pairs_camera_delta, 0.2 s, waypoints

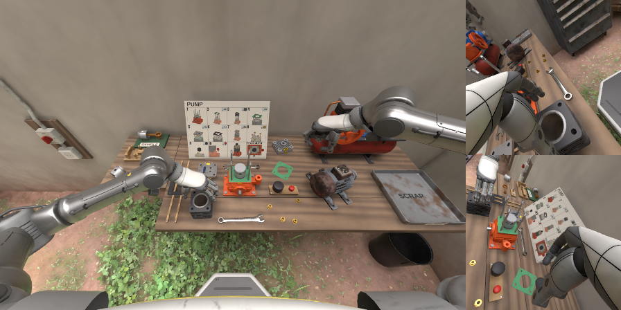R 296 -27 601, 0 66 75, -79 -46 40, 14, tips 16 29 122, 18 72 124, 7 47 80, -11 43 71. L -130 166 658, 0 68 73, -100 3 -2, 99, tips 9 7 134, 25 -109 136, 6 -109 136, -11 -109 131. Base. Head 0 49. Camera 713, 0 -66 -75

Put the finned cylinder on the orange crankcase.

R: grip=-1 thumb thumb_x=+0 thumb_y=+0 thumb_z=+0 index index_x=+0 index_y=+0 index_z=+0 middle middle_x=+0 middle_y=+0 middle_z=+0 ring ring_x=+0 ring_y=+0 ring_z=+0 | L: position x=-1 y=+22 z=+25 grip=-1 thumb thumb_x=+0 thumb_y=+0 thumb_z=+0 index index_x=+1 index_y=+0 index_z=+0 middle middle_x=+0 middle_y=+0 middle_z=+0 ring ring_x=+0 ring_y=+0 ring_z=+0 | base forward=+0 left=+1 turn_left=+0.0 | head pan=+0.6 tilt=-0.2
